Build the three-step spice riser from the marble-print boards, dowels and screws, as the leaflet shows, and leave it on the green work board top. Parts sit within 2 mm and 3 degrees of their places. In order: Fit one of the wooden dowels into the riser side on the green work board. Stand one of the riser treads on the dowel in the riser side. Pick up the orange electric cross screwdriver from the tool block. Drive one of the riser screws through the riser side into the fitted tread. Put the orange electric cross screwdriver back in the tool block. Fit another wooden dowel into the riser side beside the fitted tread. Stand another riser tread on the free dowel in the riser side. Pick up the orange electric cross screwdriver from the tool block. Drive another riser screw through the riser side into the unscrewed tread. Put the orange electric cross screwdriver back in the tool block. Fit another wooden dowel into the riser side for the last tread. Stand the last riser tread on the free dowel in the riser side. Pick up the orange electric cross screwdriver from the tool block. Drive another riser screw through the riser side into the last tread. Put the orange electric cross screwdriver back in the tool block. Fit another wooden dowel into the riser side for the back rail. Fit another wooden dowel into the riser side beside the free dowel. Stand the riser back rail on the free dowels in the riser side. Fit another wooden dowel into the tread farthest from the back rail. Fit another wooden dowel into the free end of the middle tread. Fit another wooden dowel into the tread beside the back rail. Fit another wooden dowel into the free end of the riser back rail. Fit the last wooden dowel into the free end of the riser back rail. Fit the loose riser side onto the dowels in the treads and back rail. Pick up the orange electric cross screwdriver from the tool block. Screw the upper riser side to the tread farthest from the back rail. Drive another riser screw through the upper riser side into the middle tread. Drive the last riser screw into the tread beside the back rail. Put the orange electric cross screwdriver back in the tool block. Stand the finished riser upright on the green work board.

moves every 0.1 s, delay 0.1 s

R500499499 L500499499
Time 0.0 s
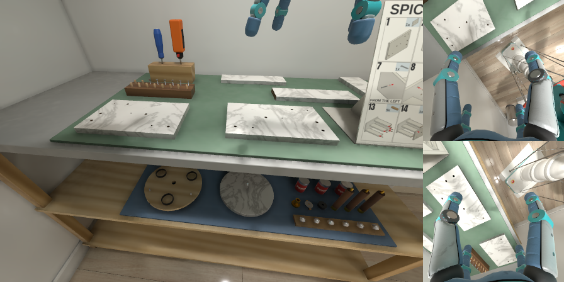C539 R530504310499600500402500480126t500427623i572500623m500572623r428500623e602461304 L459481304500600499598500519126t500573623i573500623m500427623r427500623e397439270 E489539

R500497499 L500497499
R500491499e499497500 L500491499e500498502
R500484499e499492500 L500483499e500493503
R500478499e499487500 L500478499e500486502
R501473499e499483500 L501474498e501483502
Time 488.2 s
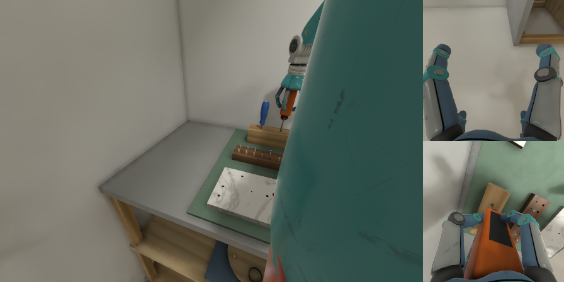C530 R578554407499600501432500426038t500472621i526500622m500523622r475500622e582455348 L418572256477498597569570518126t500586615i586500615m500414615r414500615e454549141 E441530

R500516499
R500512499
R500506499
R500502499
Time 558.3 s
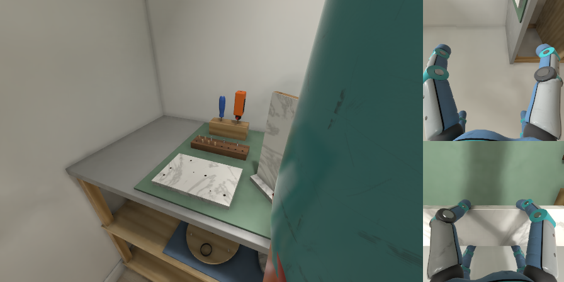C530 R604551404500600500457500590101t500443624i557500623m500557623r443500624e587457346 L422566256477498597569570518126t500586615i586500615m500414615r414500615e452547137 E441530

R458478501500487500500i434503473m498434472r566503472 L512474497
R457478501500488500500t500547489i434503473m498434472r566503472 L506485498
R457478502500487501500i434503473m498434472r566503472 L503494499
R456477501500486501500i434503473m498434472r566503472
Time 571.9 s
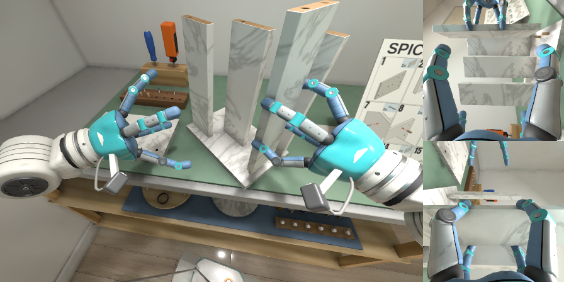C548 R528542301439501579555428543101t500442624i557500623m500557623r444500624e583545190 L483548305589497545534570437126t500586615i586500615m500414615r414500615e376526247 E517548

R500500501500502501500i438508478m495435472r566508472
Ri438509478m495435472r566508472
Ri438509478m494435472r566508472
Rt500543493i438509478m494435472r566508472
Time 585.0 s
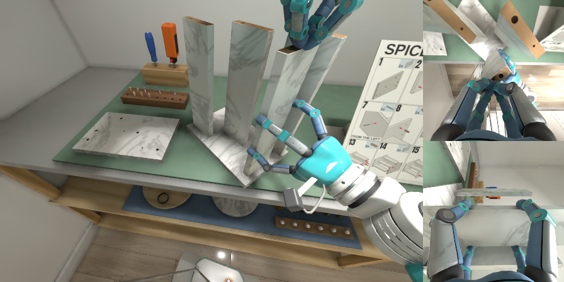C548 R528552305440498580557429541101t500443624i557500623m500557623r444500623e577546193 L529515305501600500579499561000t500503623i507500622m500496622r494500624e457456318 E517548

Lt500472476i464500465m500538462r541500459
Li463500464m500539461r542500458
Lt500471474i463500462m500539459r543500456
Lt500470474i462500461m500540458r543500455
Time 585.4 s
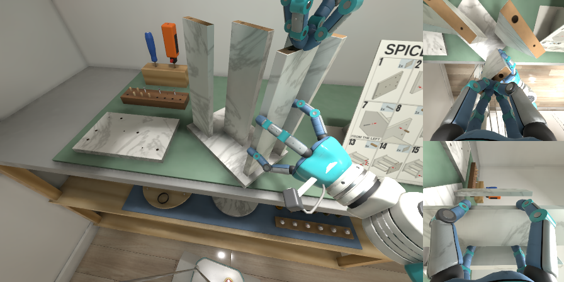C548 R528552305440498580557429541101t500443624i557500623m500557623r444500623e576546193 L528515305501600500579499561000t500503623i506500622m500496622r494500624e457456318 E517548

R500517500 L499517504t500470473i462500460m500540457r544500454
R500509500 L499509504t500469472i461500458m500541455r544500452
R500503500t500532497i451500489m500451489r548500489 L499500504t500470473i462500460m500540457r543500454
R500502500t500508501i488500501m500488501r512500501 L500491503t500481484i472500476m500529474r532500472
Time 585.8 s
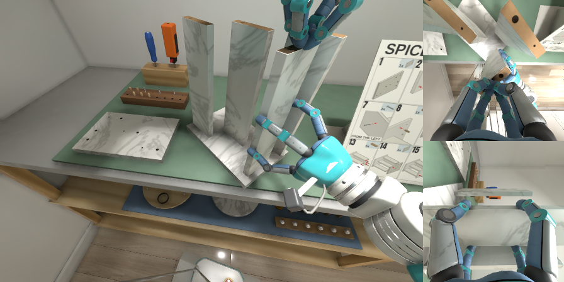C548 R528552305440499580557429542101t500443624i557500623m500557623r444500623e578546192 L528515304501600500579500561000t500503623i506500622m500496623r494500624e457456317 E517548

Rt500499500i501500500m500501500r499500500 L500482502500500501500t500501497i495500495m500505494r507500492
Rt500498500i502500500m500502500r498500500 L499475500500500501500t500512500i509500501m500489500r490500498
R501502498t500497499i503500500m500503500r497500500 L500477500t500512501i510500501m500488501r490500499
R503501495t500495500i504500501m500504501r496500501 L500487500r492500500
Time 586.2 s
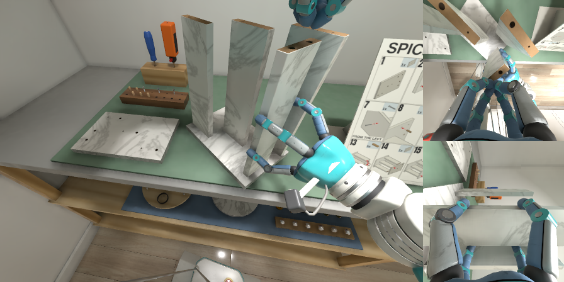C548 R528552304440500580557429542107t500440623i560500623m500560623r441500623e579546191 L528508304499600499579501561000t500507621i509500622m500494622r492500623e457453316 E517548

R507499490t500487499i514500500m500514500r486500500 L500496499500500501500m500494501
R513497483t500481495i522500493m500521494r478500493
R517496477t500479491i523500489m500522490r477500489
R518496475i512500492m500513492r487500492
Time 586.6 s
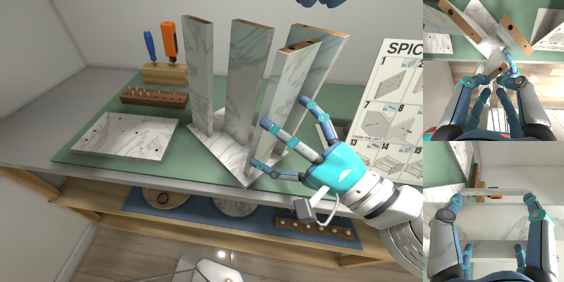C548 R531552300440500580556429543126t500427622i574500623m500573623r427500623e581545187 L528505304498600499579502561019t500516623i516500623m500484623r484500623e458451315 E517548

R516496477t500493496
R512497483t500499499
R507498490
R503499495
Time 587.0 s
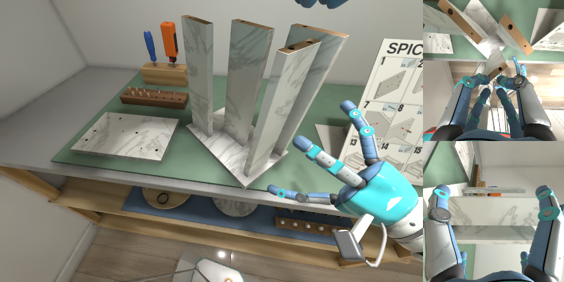C548 R538551291440500580556429543126t500413615i585500615m500586615r415500615e584542177 L528505304498600499579502561020t500516623i517500623m500484623r484500623e458451315 E517548

hold
hold
hold
hold
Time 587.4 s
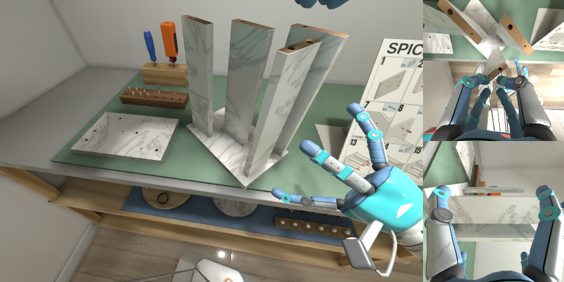C548 R539551289440500580556429543126t500414615i586500615m500586615r414500615e584542176 L528505304498600499579502561020t500516623i517500623m500484623r484500623e458451315 E517548

hold
L499499497
L499498496
hold
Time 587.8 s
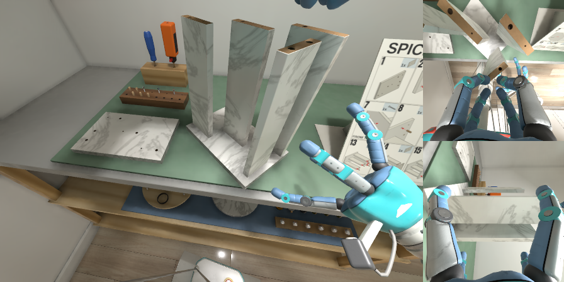C548 R539551289440500580556429543126t500414615i586500615m500586615r414500615e584542176 L528505304498600499579502561020t500516623i517500623m500484623r484500623e457451315 E517548

hold
hold
R499499500 L499499500 B500499497
B498499489
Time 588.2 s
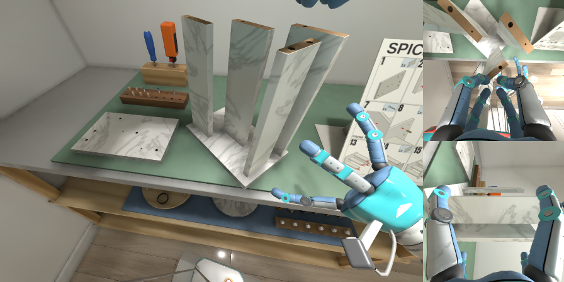C548 R539551289440500580556429543126t500414615i586500615m500586615r414500615e584542176 L528505304498600499579502561020t500516623i517500623m500484623r484500623e457451315 E517548

B495499476
B493499460
R500498497 L500499496 B491498448
R501499498500501500500 L501499499 B489497439
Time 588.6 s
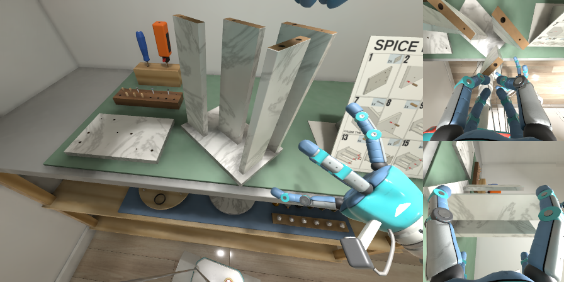C548 R539551290440500580556429543126t500414615i586500615m500586615r414500615e584542176 L528505304498600499579502561020t500516623i517500623m500484623r484500623e457451315 E517548

L501500501 B488496427
B487495418
L500499499 B486494413
R500499500 B485492407
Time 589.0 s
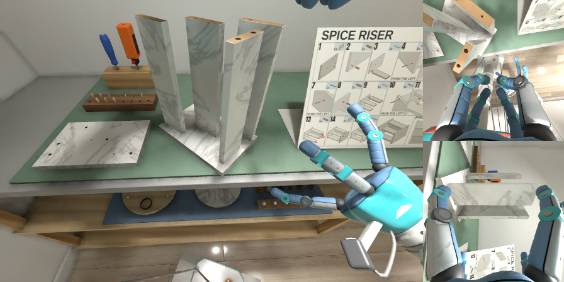C548 R539551289440500580557429542126t500414615i586500615m500586615r414500615e583542175 L528505304498600499579502561020t500516623i517500623m500484623r484500623e458451315 E517548

B486491403
L501499500 B487489403
B489488405
L500499500 B490486411
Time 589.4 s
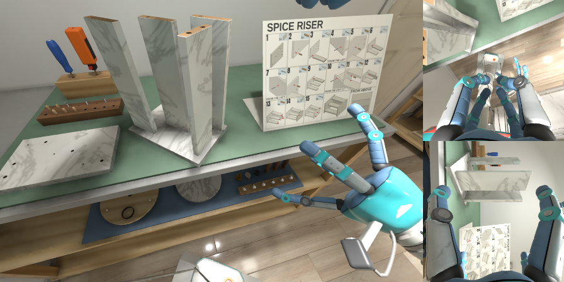C548 R539551289440500580557429542126t500414615i586500615m500586615r414500615e584542176 L528505304498600499579502561020t500516623i517500623m500484623r484500623e458451315 E517548

B492485422
B494483436
B496482448
L499499501 B498481466
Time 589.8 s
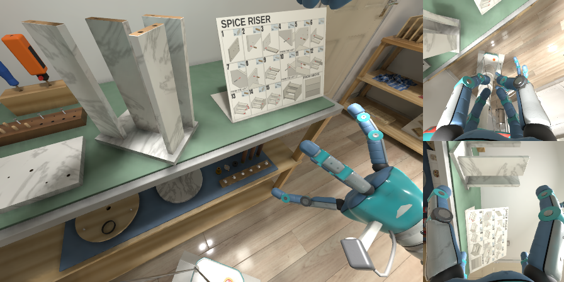C548 R539551289440500580557429542126t500414615i586500615m500586615r414500615e584542176 L528505304498600499579502561020t500516623i517500623m500484623r484500623e458451315 E517548

hold
R499499501
hold
hold
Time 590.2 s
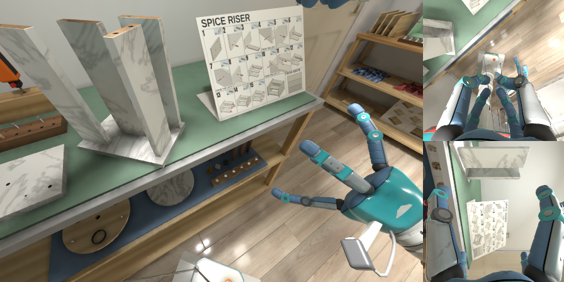C548 R539551289440500580557429542126t500414615i586500615m500586615r414500615e583542175 L528505304498600499579502561020t500516623i517500623m500484623r484500623e457451315 E517548

hold
hold
hold
B500500500 E508497
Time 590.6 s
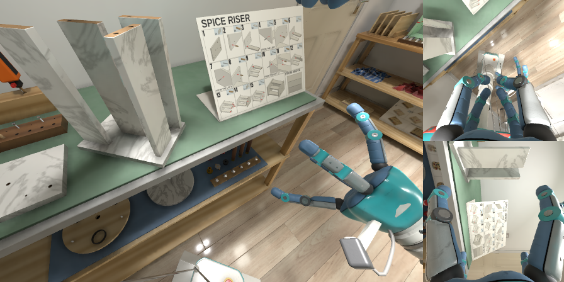C548 R539551290440500580557429542126t500414615i586500615m500586615r414500615e584542176 L528505304498600499579502561020t500516623i517500623m500484623r484500623e457451315 E517548

E531487
E564473
E596459
E615450
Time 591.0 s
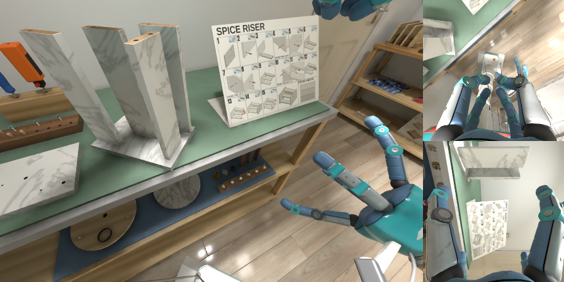C545 R545552284450500586561429536126t500414615i586500615m500586615r414500615e577543166 L536506300498600499585502552020t500516623i517500623m500484623r484500623e467452319 E524545

E618449
E602456
E571469
hold
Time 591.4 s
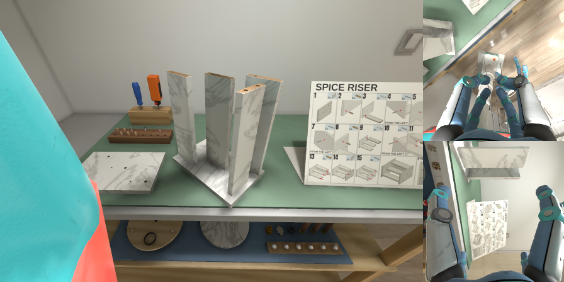C534 R566556255496500600571429503126t500414615i586500615m500586615r414500615e539547136 L564510273498600500600502507020t500516623i517500623m500484623r484500623e513456322 E551533

hold
hold
hold
hold
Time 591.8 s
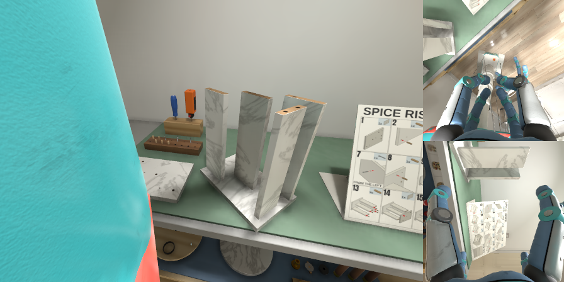C530 R569558246509500600570429494126t500414615i586500615m500586615r414500615e526549131 L570512264498600501600502493020t500516623i517500623m500484623r484500623e525458319 E559530

hold
L500498500500499500500
L502497501498496499500
L505495503495491499500
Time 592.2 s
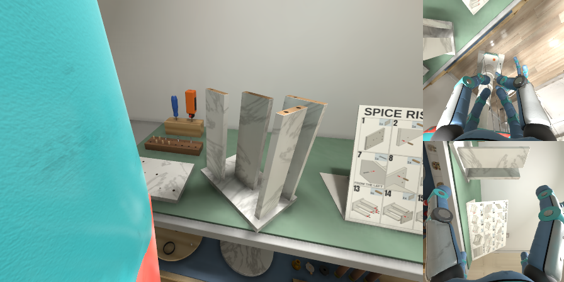C530 R569558246509500600570429494126t500414615i586500615m500586615r414500615e526549131 L570512264498600501600502494020t500516623i517500623m500484623r484500623e525458319 E559530

L510492508491482499500
L515490513488474498500
L517490518485469499500
L516493523484466500500
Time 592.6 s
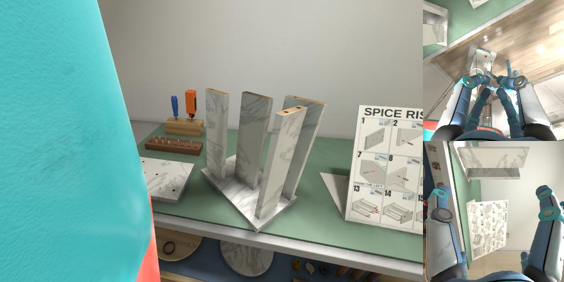C530 R569558246509500600570429494126t500414615i586500615m500586615r414500615e526549131 L574509267501599488598501519020t500516623i517500623m500484623r484500623e523459324 E559530

L515496530484465502500e483509524
L512499536484465503500e479508526
L510502544484464504500
L506505549484464505500
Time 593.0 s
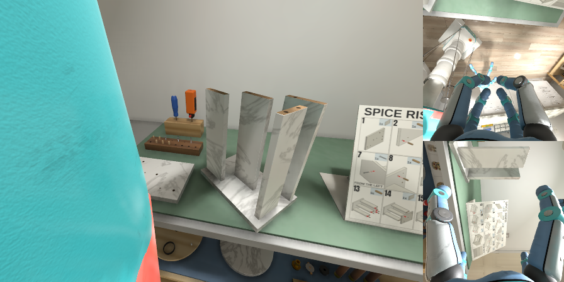C530 R569558246509500600571429494126t500414615i586500615m500586615r414500615e526549131 L581507279510594468576514564020t500516623i517500623m500484623r484500623e515463334 E559530

L502507554485464505500
L498509555487466505500
L493510556488467506500e465510524
L489511556489469506500e465507521
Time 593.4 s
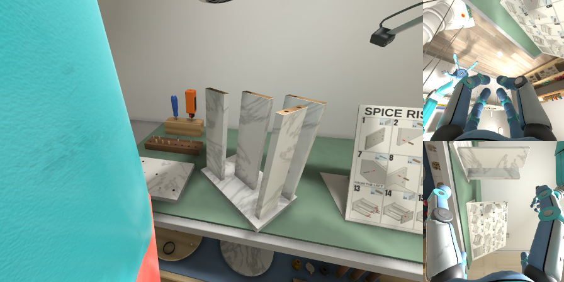C530 R569557246509500600570429494126t500414615i586500615m500586615r414500615e526549131 L583510301524587457532535588020t500516623i517500623m500484623r484500623e502470346 E559530

L486512555490471505500e464506519
L483513554490472505500e466508516
L479513552491473506500e465505514
L476513550491474506500e465502512
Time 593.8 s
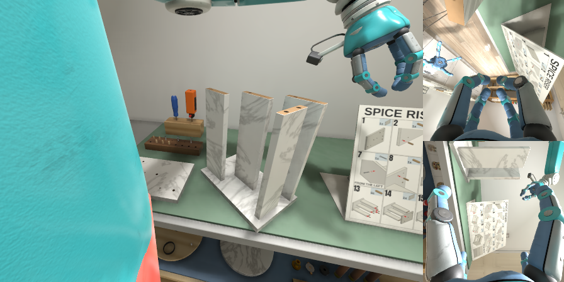C530 R569558246509500600571429494126t500414615i586500615m500586615r414500615e526549131 L578516326536583457488550585020t500516623i517500623m500484623r484500623e487473355 E559530

L474514549492475505500
L472514549492475505500
L469514548492475505500
L467514546493475505500
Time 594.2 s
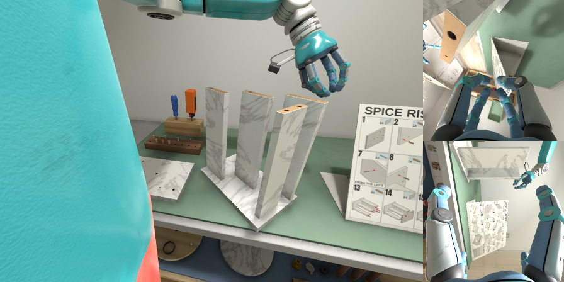C530 R569557246509500600571429494126t500414615i586500615m500586615r414500615e527549131 L568522348545581462453558566020t500516623i517500623m500484623r484500623e472474359 E559530

L463515546493474506500e467496503
L459516545492474506500e468494502
L458515543493475506500
L457516540494476506500
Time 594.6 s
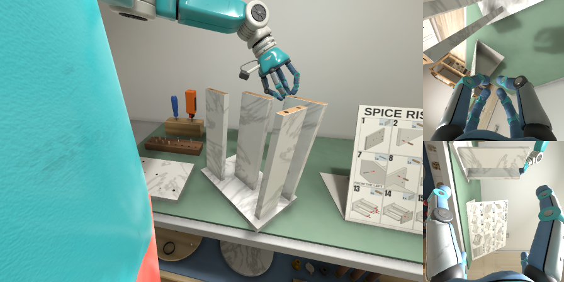C530 R569558246509500600570429494126t500414615i586500615m500586615r414500615e526549131 L553530368551581471427559536020t500516623i517500623m500484623r484500623e458473361 E559530

L457515535494478505500
L455516533495479506500
L454515531496480506500
L452516529496481506500
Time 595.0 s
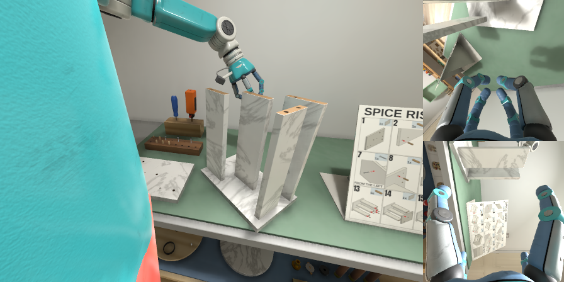C530 R569558246509500600570429494126t500414615i586500615m500586615r414500615e526549131 L534537384552584482415553504020t500516623i517500623m500484623r484500623e446472360 E559530

L452516526497483506500
L451516523498485507500e484492496
L450517521499487508500
L449517518500489509500
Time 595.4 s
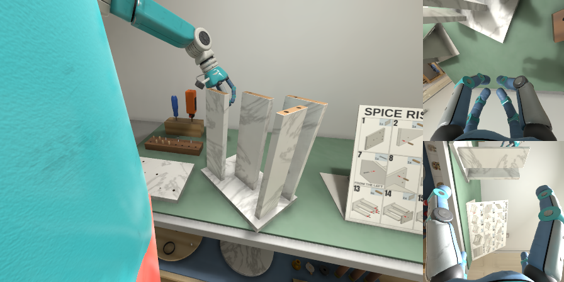C530 R569558246509500600570429494126t500414615i586500615m500586615r414500615e526549131 L513545396547588491413544479020t500516623i517500623m500484623r484500623e437470358 E559530

L448518515500491509500
L446517515500492510500
L448517512500493510500
L447518510500492510500
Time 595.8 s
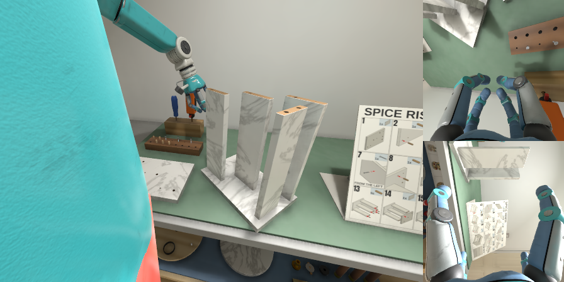C530 R569558246509500600570429494126t500414615i586500615m500586615r414500615e526549131 L491553404536593497412533465020t500516623i517500623m500484623r484500623e431468357 E559530

L447519508500492510500
L448519506500493511500
L449520505500494512500
L449521504499494512500
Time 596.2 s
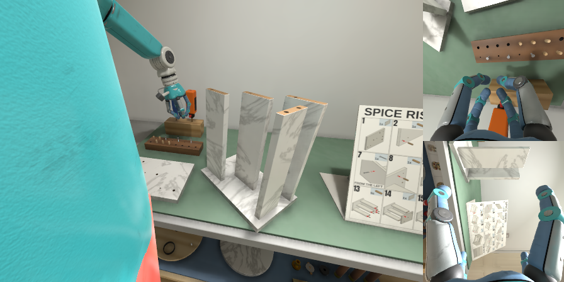C530 R569558246509500600570429494126t500414615i586500615m500586615r414500615e526549131 L467562408521598500412519456020t500516623i517500623m500484623r484500623e427469355 E559530

L452521501499495511500
L458519500499496510500
L469513500500497508500
L480508500500498505500e503505501
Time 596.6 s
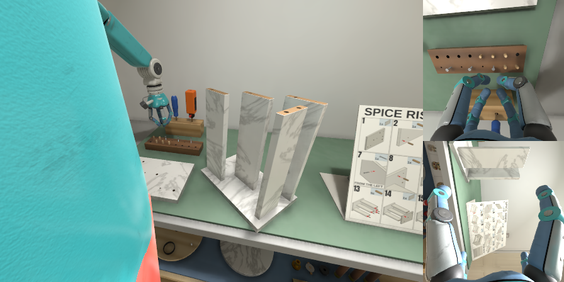C530 R569558246509500600570429494126t500414615i586500615m500586615r414500615e526549131 L447571409505600500414504449020t500516623i517500623m500484623r484500623e426473355 E559530

L491504500
hold
hold
hold
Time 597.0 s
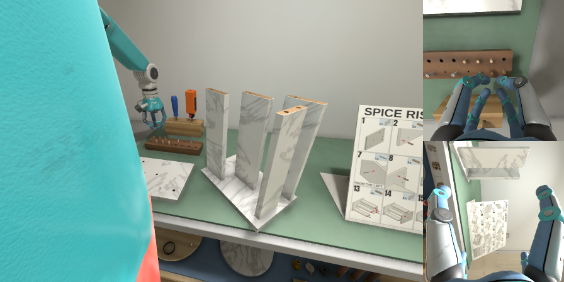C530 R569558246509500600570429494126t500414615i586500615m500586615r414500615e526549131 L441573409500600500415500447020t500516623i517500623m500484623r484500623e426474355 E559530

hold
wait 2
L500498500
hold
hold
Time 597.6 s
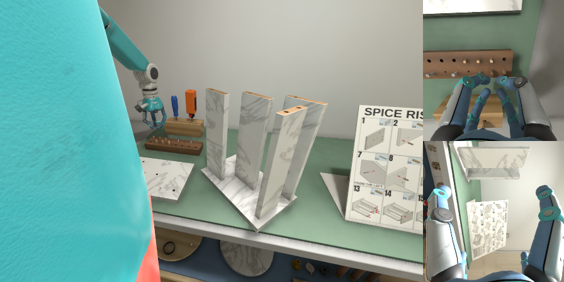C530 R569558246509500600570429494126t500414615i586500615m500586615r414500615e526549131 L441573410500600500415500447020t500516623i517500623m500484623r484500623e427474355 E559530

hold
L501503500
L501507500500499501500
L502514500
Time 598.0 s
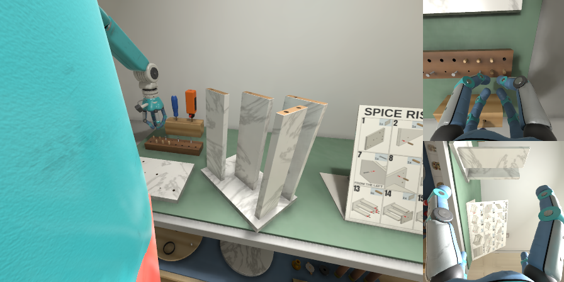C530 R569558246509500600570429494126t500414615i586500615m500586615r414500615e526549131 L441574410500600500415500447020t500516623i517500623m500484623r484500623e427474355 E559530

L502519500500499500500
L502522500500499500500
L501520500
L501516499
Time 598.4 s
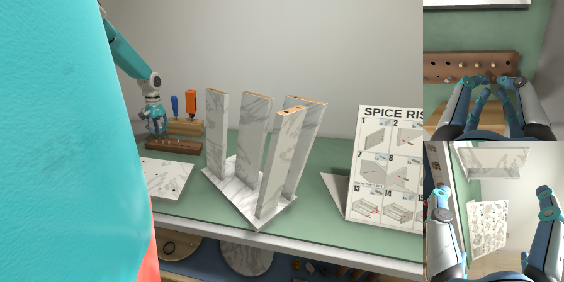C530 R569558246509500600570429494126t500414615i586500615m500586615r414500615e526549131 L442582410500600500416500446020t500516623i517500623m500484623r484500623e429481356 E559530

L500511499
L499506500
L499503500
hold
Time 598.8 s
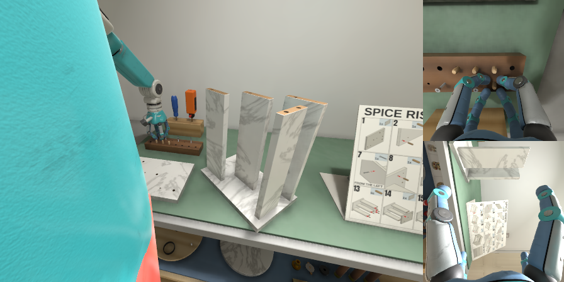C530 R569558246509500600570429494126t500414615i586500615m500586615r414500615e526549131 L442588410500600500416500446020t500516623i517500623m500484623r484500623e431487356 E559530

hold
L500499500
Lt500496500i496500500m500504500r504500500
L500498500t500495500i495500500m500505500r505500500
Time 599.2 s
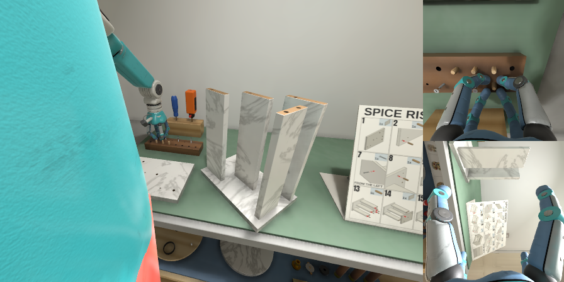C530 R569558246509500600570429494126t500414615i586500615m500586615r414500615e526549131 L442588410500600500416500446020t500516623i517500623m500484623r484500623e431487356 E559530

Lt500495500r505500500
Lt500495500i495500500m500505500r506500500
Lt500495500i495500500m500505500r506500500
Lt500495500i495500500m500505500r506500500
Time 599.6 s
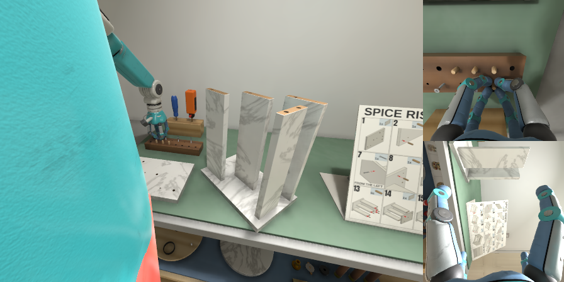C530 R569558246509500600570429494126t500414615i586500615m500586615r414500615e526549131 L442588410500600500416500446009t500511623i512500623m500488623r488500623e431487356 E559530

Lt500499500i495500500m500506500r502500500
Lt500498499i498500499m500503499r504500499
Lt500494497i493500496m500508495r509500495
Lt500490495i488500493m500512492r514500492
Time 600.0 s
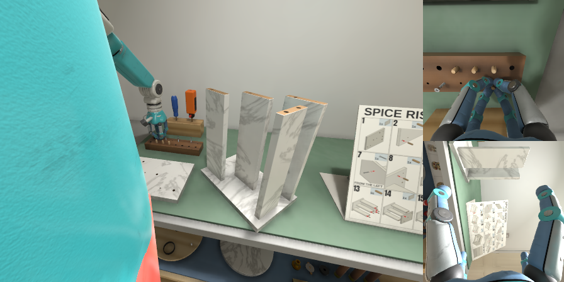C530 R569558246509500600570429494126t500414615i586500615m500586615r414500615e526549131 L442587410500600500416500446005t500509624i509500624m500491625r491500625e431487356 E559530

Lt500490494i488500492m500513492r514500491
L500496500i488500493m500512493r513500492
L500492500
L500486500t500492495
